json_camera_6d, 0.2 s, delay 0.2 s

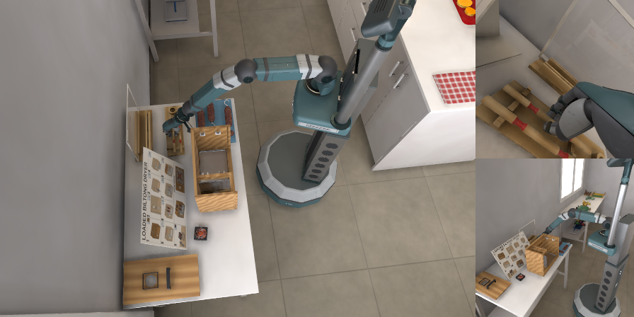R -341 -127 1812, -1 43 90, -100 7 -5, 7, tips 15 34 124, 21 55 125, 5 56 125. Base. Camera 2426, 1 -40 -92
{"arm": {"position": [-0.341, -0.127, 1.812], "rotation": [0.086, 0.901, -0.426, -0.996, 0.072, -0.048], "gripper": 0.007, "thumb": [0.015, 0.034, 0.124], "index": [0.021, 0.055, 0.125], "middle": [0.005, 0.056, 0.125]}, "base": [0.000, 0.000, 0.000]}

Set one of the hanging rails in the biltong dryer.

{"arm": {"position": [-0.341, -0.134, 1.796], "rotation": [0.085, 0.902, -0.424, -0.996, 0.071, -0.047], "gripper": 0.000, "thumb": [0.017, 0.052, 0.117], "index": [0.020, 0.043, 0.121], "middle": [0.005, 0.050, 0.122]}, "base": [0.000, 0.000, -0.001]}
